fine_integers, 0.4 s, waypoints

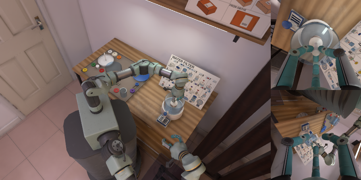R 354 -250 299, -1 77 -64, -1 64 77, 40, tips 0 -28 147, 24 14 147, -24 14 147. L 577 56 174, 0 0 -100, -8 100 0, 16, tips 0 16 146, 14 -8 146, -14 -8 146. Base. Camera 68 -513 1268, 19 56 -81, 94 -35 -2
35433,-25025,29876,164,-28407,-13242,4017,0,-2833,14659,2442,1370,14678,-2408,1412,14681,57658,5586,17365,1227,-31387,-38,1591,0,1602,14594,1372,-768,14611,-1397,-804,14559,0,0,0

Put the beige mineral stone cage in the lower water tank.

35437,-25013,29876,165,-28417,-13219,4022,0,-2897,14737,2440,1357,14683,-2468,1366,14689,57544,5500,15412,1216,-31304,-101,110,0,164,13854,-527,383,13336,360,226,13453,8,-12,-3
